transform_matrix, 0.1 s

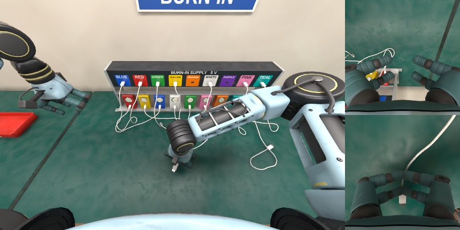R 303 -32 28, 9 -5 -99, -47 -88 0, 0, tips 19 -4 109, 19 6 109, -19 5 109, -19 -6 109. L 402 347 210, 0 0 -100, -1 100 0, 34, tips 19 25 110, 19 -25 109, -19 -25 109, -19 25 110. Base. Head 0 50. Camera 130 2 517, 64 0 -77, 0 -100 0
right matrix: 0.880 -0.467 0.087 0.303 -0.464 -0.884 -0.051 -0.032 0.101 0.004 -0.995 0.028; gripper: 0.000; thumb: 0.019 -0.004 0.109; index: 0.019 0.006 0.109; middle: -0.019 0.005 0.109; ring: -0.019 -0.006 0.109
left matrix: -1.000 -0.007 -0.001 0.402 -0.007 1.000 0.001 0.347 0.001 0.001 -1.000 0.210; gripper: 0.034; thumb: 0.019 0.025 0.110; index: 0.019 -0.025 0.109; middle: -0.019 -0.025 0.109; ring: -0.019 0.025 0.110
base: 0.000 0.000 0.000
head: 0.001 0.874

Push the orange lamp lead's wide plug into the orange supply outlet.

right matrix: 0.880 -0.467 0.087 0.304 -0.464 -0.884 -0.051 -0.031 0.101 0.004 -0.995 0.028; thumb: 0.019 0.005 0.102; index: 0.019 -0.008 0.097; middle: -0.019 -0.008 0.098; ring: -0.019 0.007 0.098
left matrix: -1.000 -0.007 -0.001 0.402 -0.007 1.000 0.001 0.348 0.001 0.001 -1.000 0.210; index: 0.019 -0.025 0.110; ring: -0.019 0.025 0.109
base: 0.033 0.016 0.000
head: 0.000 0.873
